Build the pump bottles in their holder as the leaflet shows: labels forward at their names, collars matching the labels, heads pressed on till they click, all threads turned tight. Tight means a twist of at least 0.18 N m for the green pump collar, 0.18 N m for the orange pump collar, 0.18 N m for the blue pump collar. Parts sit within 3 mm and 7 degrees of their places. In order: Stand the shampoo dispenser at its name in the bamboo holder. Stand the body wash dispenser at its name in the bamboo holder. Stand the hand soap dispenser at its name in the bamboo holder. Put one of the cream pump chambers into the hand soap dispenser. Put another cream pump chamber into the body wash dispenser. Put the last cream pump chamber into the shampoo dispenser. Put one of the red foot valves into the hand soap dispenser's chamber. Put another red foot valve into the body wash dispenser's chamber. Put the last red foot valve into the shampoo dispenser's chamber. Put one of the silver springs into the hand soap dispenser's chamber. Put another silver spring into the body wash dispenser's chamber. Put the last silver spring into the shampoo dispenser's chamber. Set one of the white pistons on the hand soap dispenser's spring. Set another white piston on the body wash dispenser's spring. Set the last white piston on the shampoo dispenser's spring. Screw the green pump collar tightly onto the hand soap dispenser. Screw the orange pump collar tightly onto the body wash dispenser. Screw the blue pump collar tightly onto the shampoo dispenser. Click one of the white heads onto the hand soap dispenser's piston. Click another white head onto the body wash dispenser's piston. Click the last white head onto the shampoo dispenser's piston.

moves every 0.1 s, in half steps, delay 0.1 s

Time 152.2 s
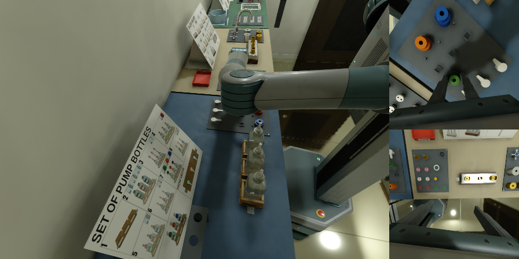C550 R606603507500600500538500592128e685511525 L539668420500600500420500440039e525579339

L499498498500500500490
L500496500
L502494499
L501480498
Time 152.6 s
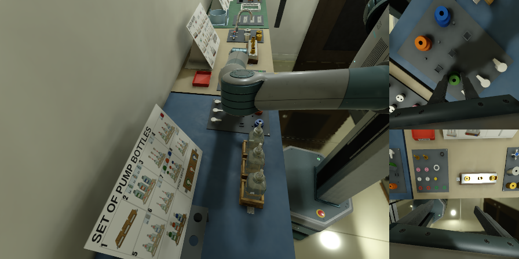C550 R606603507500600500538500592128e685511525 L539668420500600500420500440039e525579339

L502458493500498500500
L500434479502488499500
L502416456500472500500
L502410429500456500500e498440428
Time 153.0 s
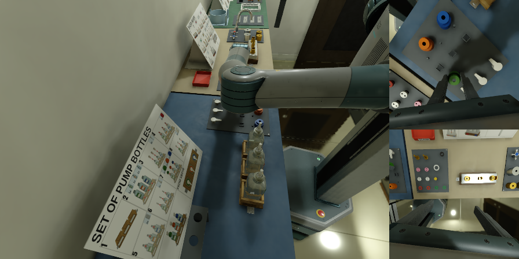C550 R606603507500600500538500592128e685511525 L539660419500600500422500437039e524573335

L502414408499446498500
L503422395499440498500
L501428389499436498500
L501430387498434499500
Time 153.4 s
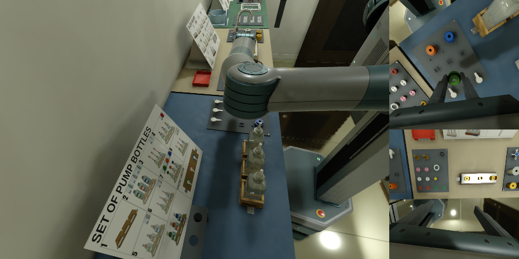C550 R606603507500600500538500592128e686511525 L539647405500600501443500418039e525566322

L501428387498432499500
L501428389498428499500
L503430389499426498500e537460391
L502432387500424500500
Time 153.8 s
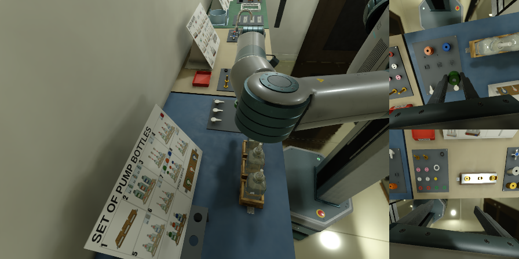C550 R606603507500600500538500592128e686511525 L539634386500600501481500402039e528559302

L502436385500424500500
L501442381498424499500
L502450379498424499500
L502456377498426499500
